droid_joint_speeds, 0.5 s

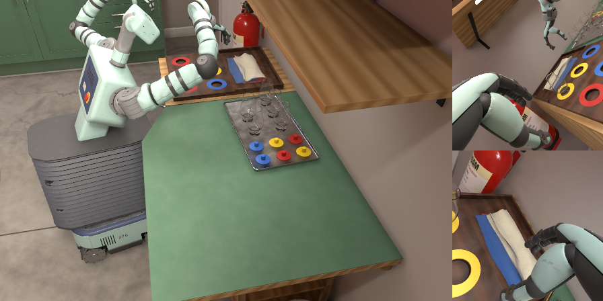R joints 135 46 -62 89 116 -117 101, 615 0 175, 1 0 -100, 99 17 1, 66, tips 13 0 104, 18 79 106, 3 78 105. L joints 145 143 -70 117 163 -89 9, 396 388 222, 34 -25 -91, -73 53 -42, 52, tips 13 -7 105, 18 -71 106, 4 -72 106. Torso joints 30. Base. Camera 3 -1502 943, 30 70 -65, 92 -40 0

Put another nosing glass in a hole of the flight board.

[-0.19, 0.60, 0.14, 0.39, 0.13, 0.04, -0.23, 0.18, 0.000, 0.000, 0.000, 0.000, 0.000, 0.000, 0.000, 0.000, 0.000, 0.00, 0.00, 0.00, 0.00, 0.00, 0.00, 0.00, 0.36, 0.000, 0.000, 0.000, 0.000, 0.000, 0.000, 0.000, 0.000, 0.000, 0.000, 0.000, 0.000, 0.000]
